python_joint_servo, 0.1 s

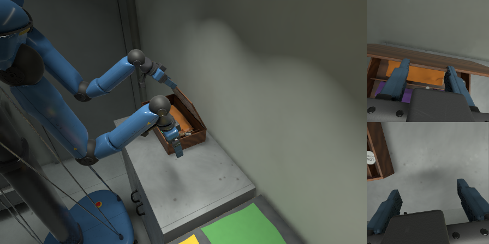R joints 16 7 120 3 -115 -12, 470 -319 195, 21 -1 -98, -4 -100 0, 94. L joints -30 22 106 -18 -88 21, 620 -13 293, 69 -4 -72, -5 -100 0, 60. Torso joints 844. Base. Camera 174 -903 880, 38 66 -65, 86 -50 0
right.servo_j([0.285, 0.121, 2.093, 0.052, -2.008, -0.213])
right.gripper.move(0.094)
left.servo_j([-0.521, 0.388, 1.853, -0.319, -1.533, 0.366])
left.gripper.move(0.060)
torso.move(0.844)
base.move(0.000, 0.000, 0.000)

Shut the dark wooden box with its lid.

right.servo_j([0.285, 0.119, 2.095, 0.052, -2.008, -0.214])
left.servo_j([-0.542, 0.334, 1.900, -0.342, -1.516, 0.381])
left.gripper.move(0.052)
